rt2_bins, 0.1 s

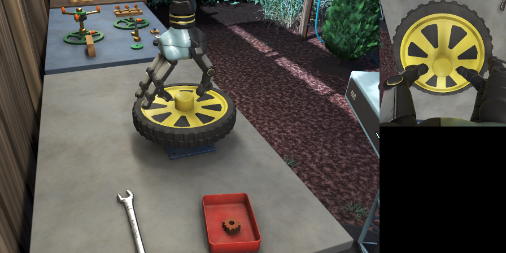R 611 -24 152, -1 0 -100, 89 45 0, 68, tips 0 -47 173, 30 108 169, 0 44 174, -30 111 168. Camera 497 767 563, 10 -83 -54, -99 -12 0

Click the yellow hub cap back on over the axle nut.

0 128 128 141 128 128 128 135 128 128 128 128 130 126 128 129 129 128 131 125
